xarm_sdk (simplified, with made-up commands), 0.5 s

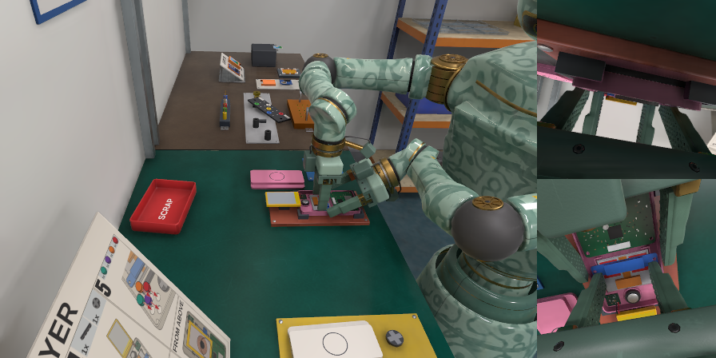R 496 -164 834, 0 1 -100, 32 95 1, 49. L 476 -157 829, 82 -28 -50, 32 95 0, 80. Base. Camera 890 416 1338, -34 -76 -56, -92 39 4
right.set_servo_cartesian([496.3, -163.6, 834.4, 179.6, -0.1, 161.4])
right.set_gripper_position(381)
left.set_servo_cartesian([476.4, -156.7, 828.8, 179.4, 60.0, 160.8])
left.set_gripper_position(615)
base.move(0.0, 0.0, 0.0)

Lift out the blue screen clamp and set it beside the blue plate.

right.set_servo_cartesian([496.5, -163.6, 835.8, 179.2, -0.3, 161.3])
right.set_gripper_position(241)
left.set_servo_cartesian([476.9, -156.9, 824.2, 179.7, 59.6, 161.1])
left.set_gripper_position(539)
